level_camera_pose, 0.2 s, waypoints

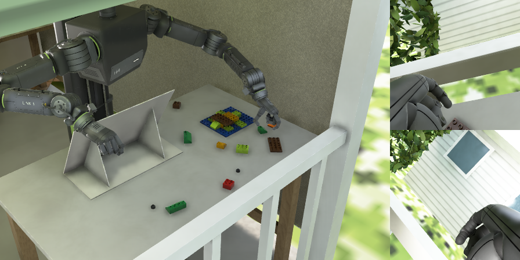R -237 803 1096, 29 94 -18, 81 -34 -49, 15, tips 14 20 91, 14 59 91, 5 37 62, -8 34 55, -17 33 50. L 274 979 1520, -18 93 -33, -89 -1 46, 35, tips 13 -7 93, 13 -72 94, 5 -36 62, -8 -34 55, -18 -33 50. Base. Camera 1077, 0 55 84, 100 0 0
R441701524529594482581466451015t500500500i500500500m500500500r500500500l500500500 L568745630482593467411499546035t500500500i500500500m500500500r500500500l500500500 B500500500

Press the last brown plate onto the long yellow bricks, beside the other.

R441701524529594483581466452015m500500499r500500499l499500500 L579758634499593463400500504035i500499500l501500500
